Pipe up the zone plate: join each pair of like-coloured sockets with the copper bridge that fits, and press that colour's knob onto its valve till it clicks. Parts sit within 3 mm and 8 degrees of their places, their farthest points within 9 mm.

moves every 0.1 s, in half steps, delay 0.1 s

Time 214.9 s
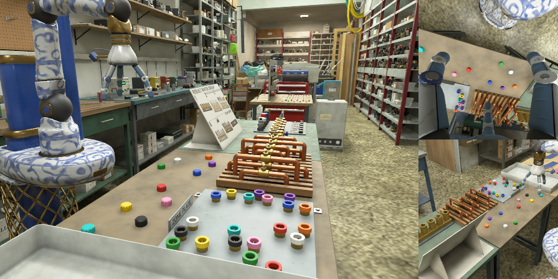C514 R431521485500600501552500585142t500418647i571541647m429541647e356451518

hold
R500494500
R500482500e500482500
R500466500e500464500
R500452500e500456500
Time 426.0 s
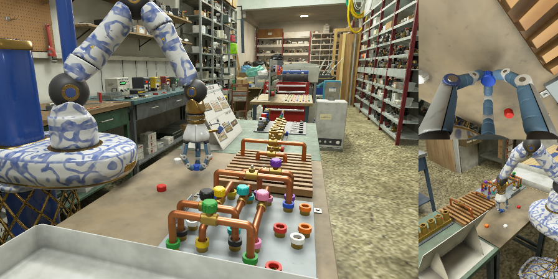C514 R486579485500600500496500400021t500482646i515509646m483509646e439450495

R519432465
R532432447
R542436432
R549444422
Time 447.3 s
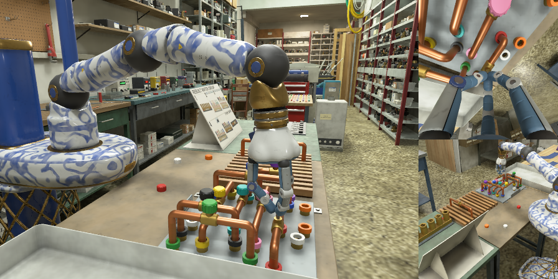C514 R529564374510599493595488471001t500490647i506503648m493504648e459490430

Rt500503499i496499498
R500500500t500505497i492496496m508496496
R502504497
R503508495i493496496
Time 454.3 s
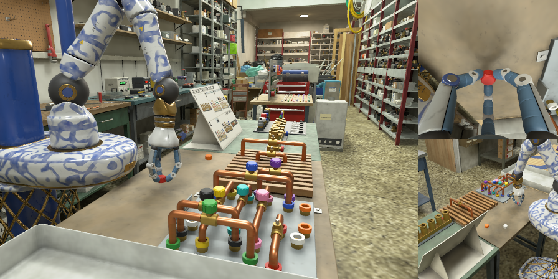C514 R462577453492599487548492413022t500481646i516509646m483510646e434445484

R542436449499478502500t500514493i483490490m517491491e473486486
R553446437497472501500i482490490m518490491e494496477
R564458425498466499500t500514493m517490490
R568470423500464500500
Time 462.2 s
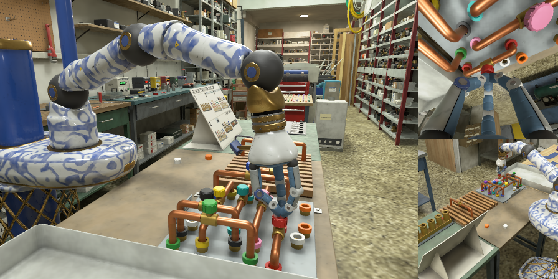C514 R530565374515598489597488522000t500496646i503505646m494504647e458487430

R500500507500498500500t500516487i477484478m524486478
R501484516501496498500t500492498i503498495m500500495
R504470529501494498500t500474501i522510500m481511500
R506462541498492499500t500474502i523513502m479513502
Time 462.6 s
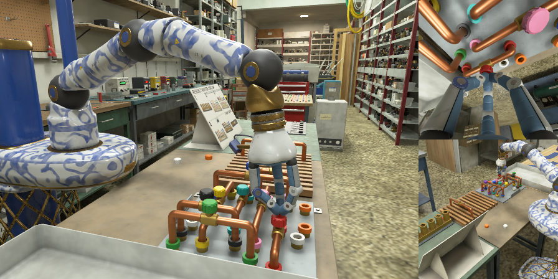C514 R530564376515598490596488523000t500493645i505504645m493503645e457484431

R510462560500488500500i519511503
R514460578501482498500
R515464591501480498500
R517472599503478499500
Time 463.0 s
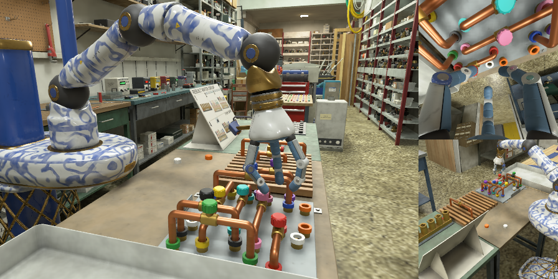C514 R533555390518598491593486534047t500467647i527516647m473515647e455471440

R519480606503476499500e496466551
R518486607503476499500
R518492607503476499500
R519496606503476499500
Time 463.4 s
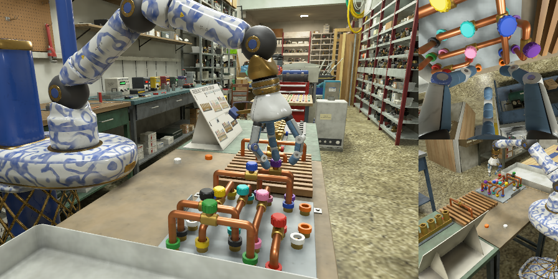C514 R537551413520598496586485549049t500467647i528516647m473516647e454464451

R519500606503476499500
R519500606501476498500
R518502607503476499500
R519502606503478499500
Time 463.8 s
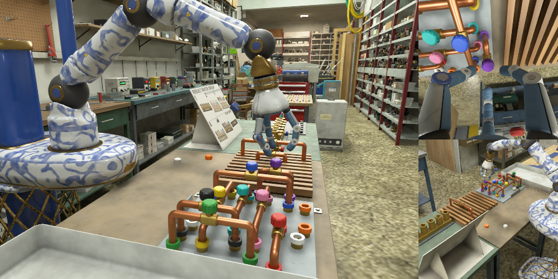C514 R541551436521598500576484563049t500467647i528516647m473516647e454462458

R519502606503478499500
R519500606503476499500
R519500606503476499500
R519502606503476499500
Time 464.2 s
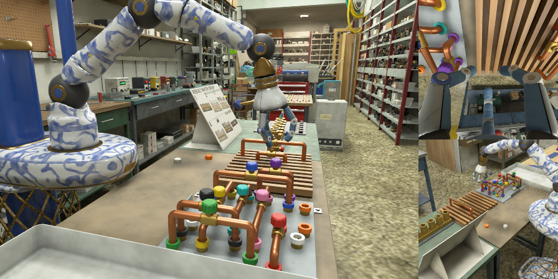C514 R545551456521598505565483574049t500467647i528516647m473516647e455462464

R520504609503476499500
R521502607501476498500
R519502606501476498500
R518506605503476499500
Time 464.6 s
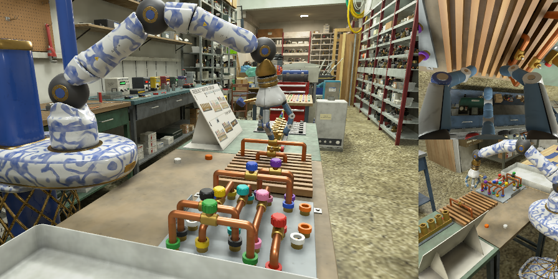C514 R550552479520598510551482584049t500467647i528516647m473516647e459466471

R519510606503478499500
R520512604503478499500
R518516593503480499500
R515518576503482499500
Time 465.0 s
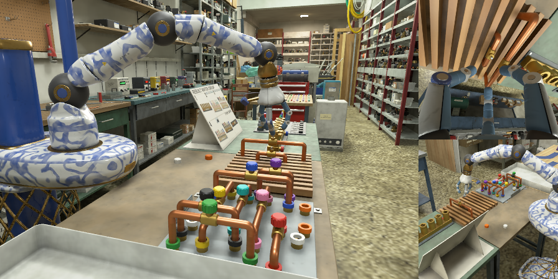C514 R554554502517597514536480591049t500467647i528516647m473516647e464474480

R510518553503488499500
R504514532501494498500
hold
R501500503
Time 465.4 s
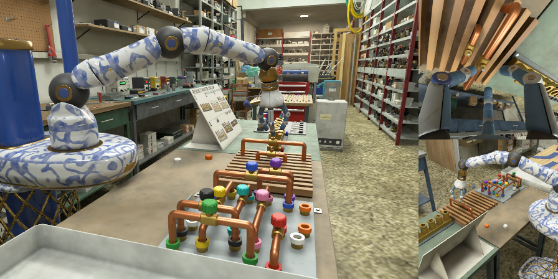C514 R556558515516597517527480594049t500467647i528516647m472516647e467482485

hold
R500500500
hold
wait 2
R500510500501500503500
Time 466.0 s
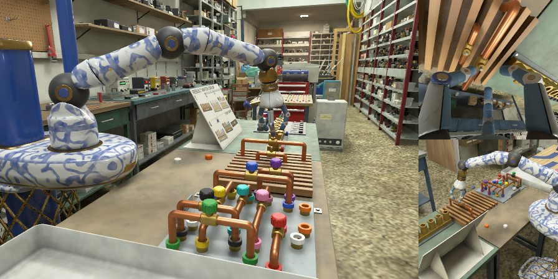C514 R556558515516597517527479594049t500467647i528516647m472516647e467482486

R501522503
R502536504
R501544503
R501536503
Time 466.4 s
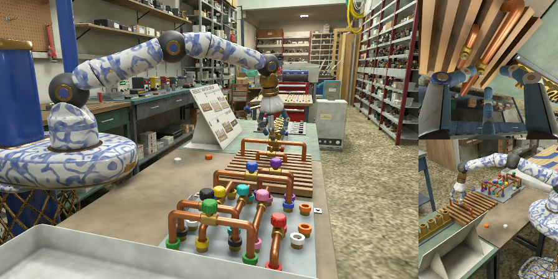C514 R556565516515597517527479594049t500467647i528516647m472516647e469486486

R501522506
R501508506
hold
R500500500
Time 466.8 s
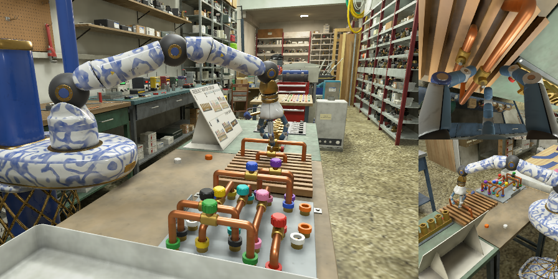C514 R556568516515597517527479594049t500467647i528516647m472516647e469487486

Rt500503500i497498500m503498500
Rt500505500i495497500m505497500
Rt500503500
Rt500500499i495497500m505497500
Ri495497500m505497500
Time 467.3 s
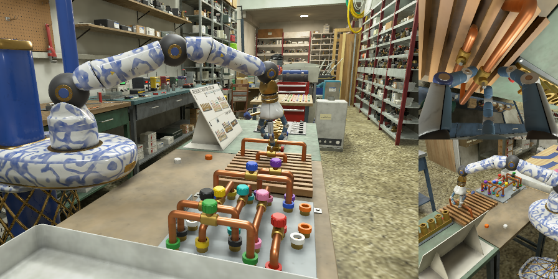C514 R556568516515597517527479594041t500469647i524514647m476513647e469487486

Ri495497500m505497500
Ri495497500m505497500
Rt500499500i495497500m505497500
Ri495497500m505497500
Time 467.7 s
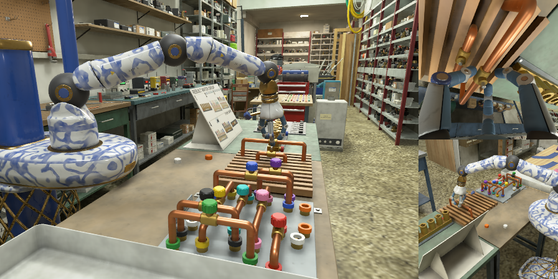C514 R556568516515597517527479594033t500468646i518510647m483510647e469487486

Ri495497499m505497499
Ri495497499m505497499
Ri495497500m505497500
Rm504498500
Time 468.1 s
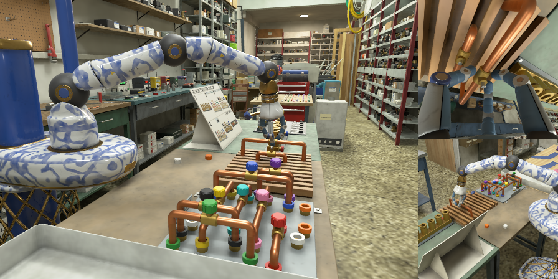C514 R556568516515597517527479594024t500467646i512507646m489506646e469487486

Ri496498500m504498500
Ri495497500m505497500
Ri495497500
Rt500501500i498499499m501499499
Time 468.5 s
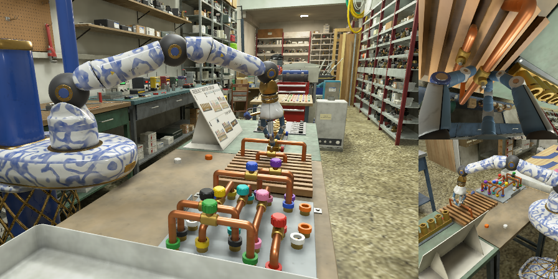C514 R556568516515597517527479594018t500467646i508505647m493504647e469487486

Rt500510497i489494492m511494492
Rt500519494i480489484m521489484
Rt500523491i475486479m526486479
hold
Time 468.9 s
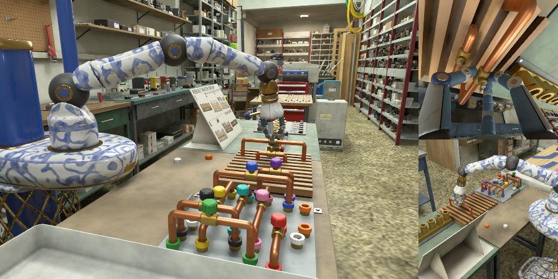C514 R556568516515597517527479594012t500470646i505502645m495502645e469487486

hold
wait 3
R502496501
hold
hold
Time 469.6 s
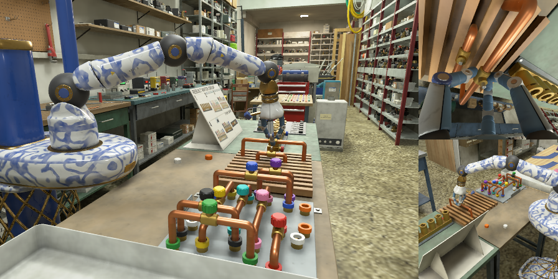C514 R557567516515597517528480594012t500470646i505502645m495502645e469488487

hold
R497488501
R497474501
R498458499
R498444499
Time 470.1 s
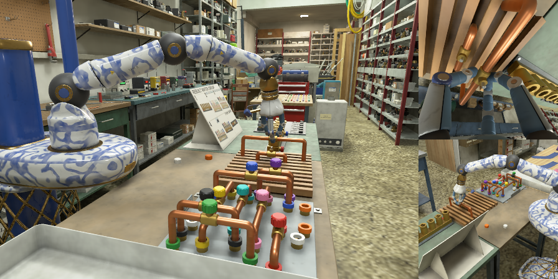C514 R556564516515597517528479594012t500470646i505502645m495502645e469486487

R497432493
R494422484
R489426466m524487481
R483434447502500501500
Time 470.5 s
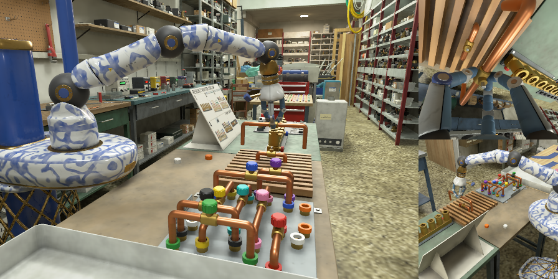C514 R556549514516597517527479594011t500470646i505502645m495502645e467481486

R475446427
R471458412e466438457
R468470402e464444453
R467480397500500500500e465450449
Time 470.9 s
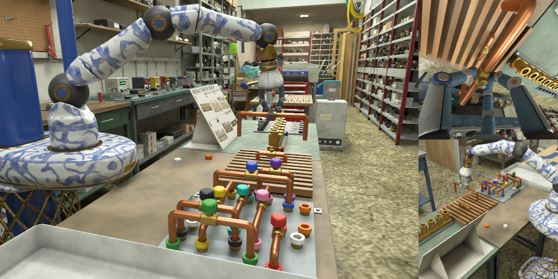C514 R550538495516597518527478594011t500470646i505502645m495502645e459466475

R464490395502500501500e466460447
R465494393e469468450
R464498395502498501500e470474452
R465498396
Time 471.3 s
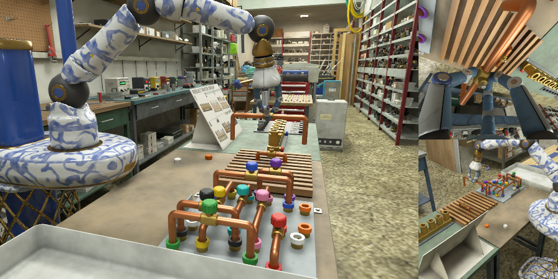C514 R542537473516597520527477593011t500470646i505502645m495502645e452458464

R466498394500500500500
R466498394
R464498395500500500500
R464498395503500499500
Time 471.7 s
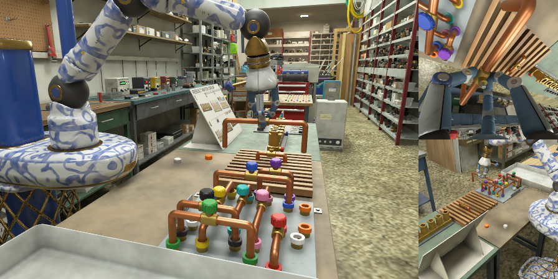C514 R534537450516597520527476593011t500470646i505502645m495502645e446455454

R466500394
R466504394
R467508397
R465512396500500500500
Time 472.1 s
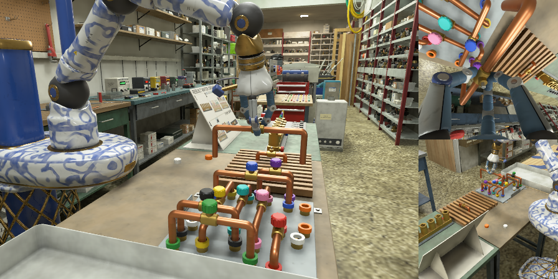C514 R528538430517596522527474593011t500470646i505502645m495502645e444455446

R467520397
R467528400502500501500
R468540405
R469552411501500498500
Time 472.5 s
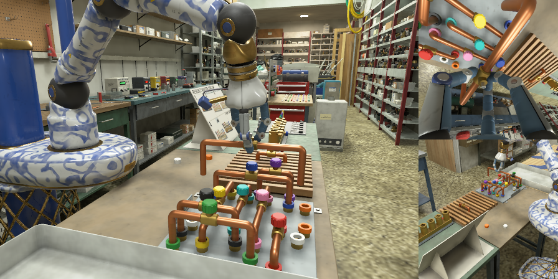C514 R520544406517596523527473593011t500470646i505502645m495502645e442462433

R476556425
R482554441
R487542462
R492526477
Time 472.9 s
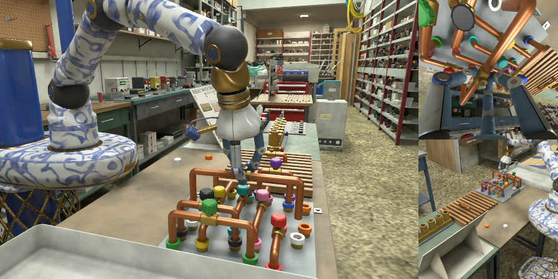C514 R516555394517596524526472592011t500470646i505502645m495502645e442468426

R495510489
hold
hold
hold
hold
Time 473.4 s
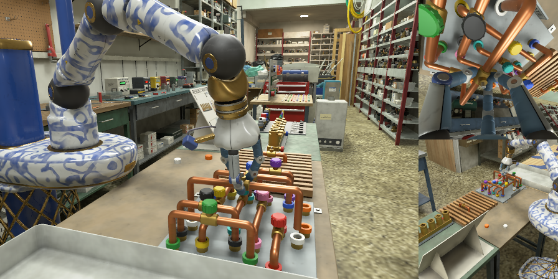C514 R515557392518596523526473592011t500470646i505502645m495502645e442470424

hold
hold
R501502503497500501500
R502506504496502502500
R502510504493502503500
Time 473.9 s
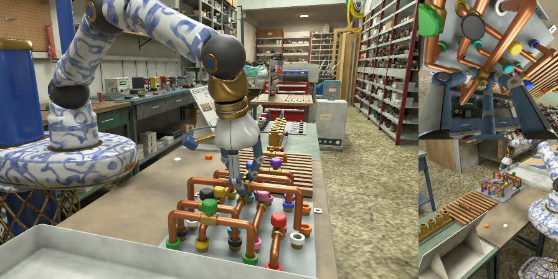C514 R515558392517596522527474593011t500470646i505502645m495502645e442470424

R501514503
R499512502
R499512502
R500508500
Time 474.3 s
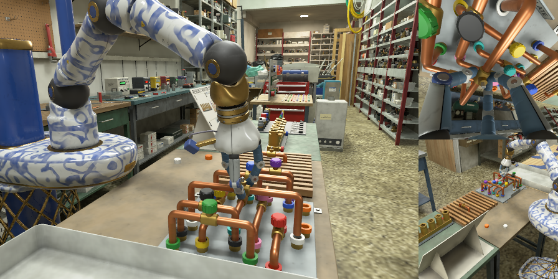C514 R515561392516597520528476593011t500470646i505502645m495502645e443470425

R500506500
hold
Ri476487481
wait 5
R503500499501500503500
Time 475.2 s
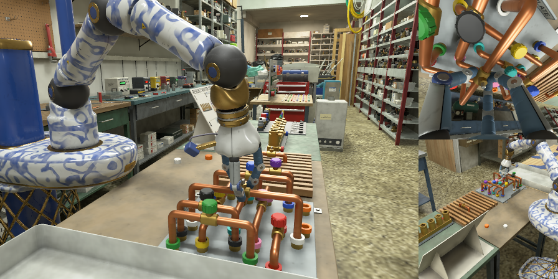C514 R515562392516597520528476593011t500470646i505502645m495502645e444470425

R504498498501498503500
R506496499
R506494499502498501500
R502498501500500500500
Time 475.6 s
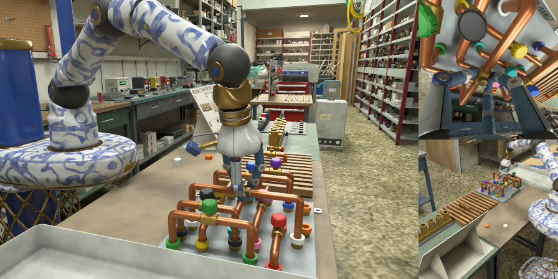C514 R516562392515597520527477593011t500470646i505502645m495502645e445471425

R499502502498500496500
R499504502
R500506500
R500506500
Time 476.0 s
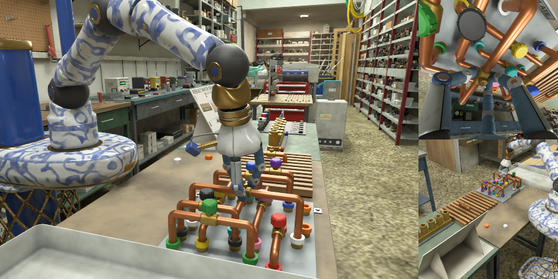C514 R516562392516597519527477594011t500470646i505502645m495502645e444471425

hold
hold
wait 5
R503504499t500515494i481489486m519490486
R501506498t500505498i493496496m507496496
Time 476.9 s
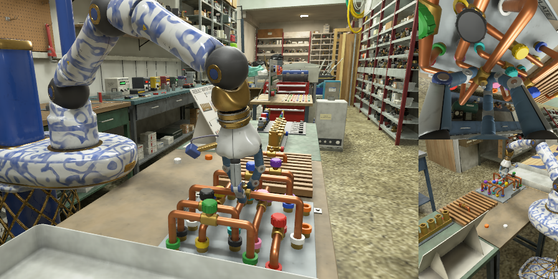C514 R516563392516597519527477594011t500470646i505503645m495502645e444471425

R501506498t500499500i500501500m499500500
Rt500499500i501501500m499501500
Rt500499500i501501500m499501500
R498500499t500498500i501500499m499501499
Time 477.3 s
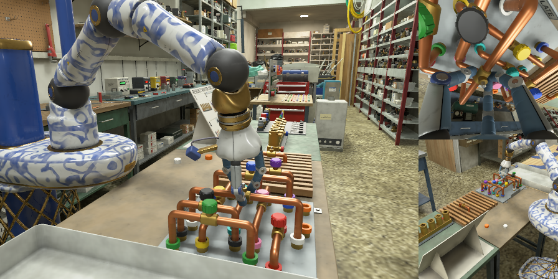C514 R516564392516597519527477594016t500468646i507504646m493504646e444471425

R499498497t500495500i506503500m494503500
R498482496t500490500i516509500m485509500
R496466495499500502500t500502500i512507500m490506500
R497462498498500503500t500506500i507504500m493504500
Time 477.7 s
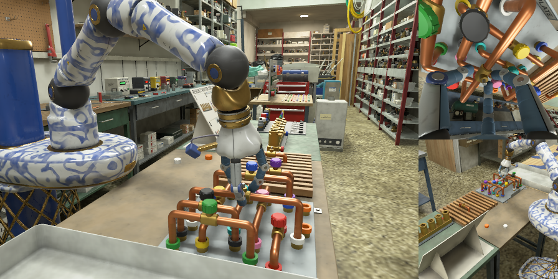C514 R515560391516597519527477594037t500461646i518510646m483510646e444470425

R499464497494500505500t500508501i501501501m498501501
R499472497490500508500t500505501
R499478497489500509500t500504500
R499488497488500511500t500504500
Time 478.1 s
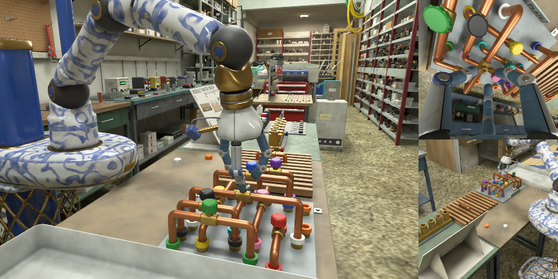C514 R515555391512598514528483595035t500470647i520512647m480511647e444468427

R502494497485500511500i497498500m503499500
R502502497485500511500t500505500i495497500m505497500
R503504499488500511500t500505500
R503504499492500509500t500505500i495497500m505497500
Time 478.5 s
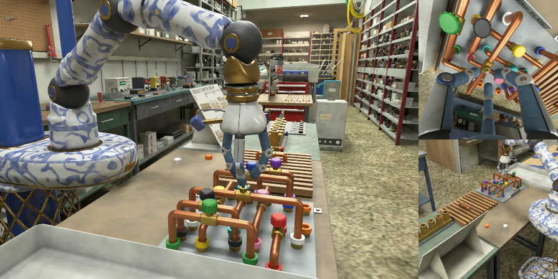C514 R515554390504600504528495596026t500475647i517510647m484510647e447468431

R500504500494500505500t500505500i495497500m505497500
Rt500505500i495497500m505497500
Rt500505500i495497500m505497500
Rt500505500i495497500m505497500
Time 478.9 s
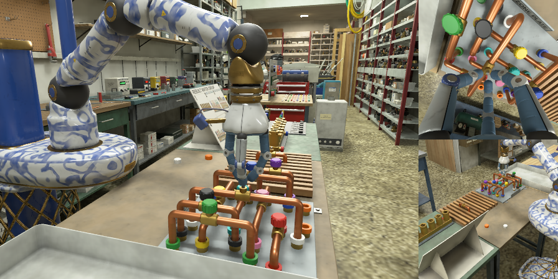C514 R515554390500600501528499596012t500482647i510506647m490506647e449469433

Rt500505500i495497500m505497500
R500500500t500505500i495497499m505497499
Rt500505500
Rt500505500
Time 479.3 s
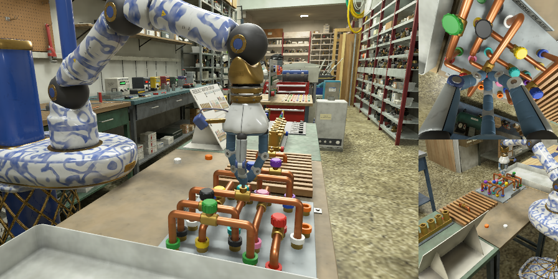C514 R515555390500600501528499596002t500488647i507503647m493503647e449469433

Rt500505500i497499499
Rt500506499m503499499
Rt500503499i495498498m505498498
Rt500504497i492496496m507496496
hold
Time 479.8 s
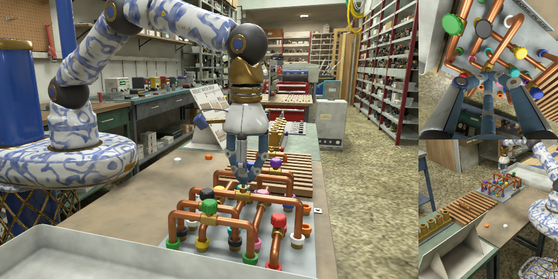C514 R515555390500600501528499596000t500492647i506503648m494503648e449469433

R500500500
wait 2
R498506499i494496497
R497514498
R497522498t500505498
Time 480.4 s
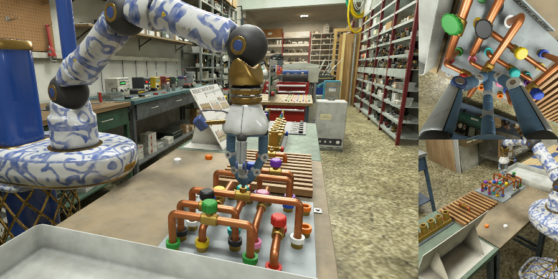C514 R515556389500600501528499596000t500491647i506503648m494503647e449470433

R498528499m506497497
R501538496t500506498i492496496m508496496
R502536494t500506497i491495494m509495495
R499532497t500503499i491494495m509495495
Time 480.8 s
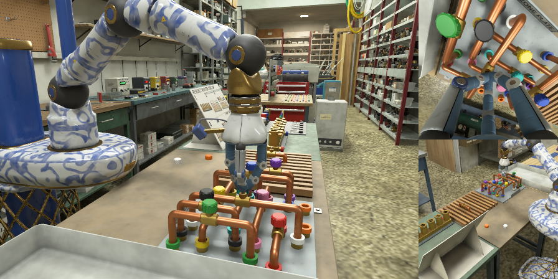C514 R515559389501600500528500596000t500495645i505504648m495504647e450471432

R501532498
hold
hold
R499506502502500501500t500500501i494494495m507494495
R495484507500502500500t500491502i503499498m498500498e494482515
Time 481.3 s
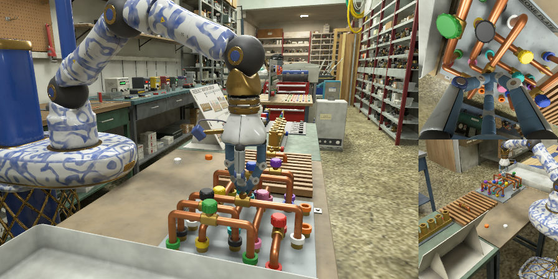C514 R515559389501600500528500596000t500496644i505505648m494505648e450471432

R490474522t500482502i514506499m487506499
R484468540498504499500t500481501i516509499m484509499
R478478560500508500500m486508501
R471490577502510501500
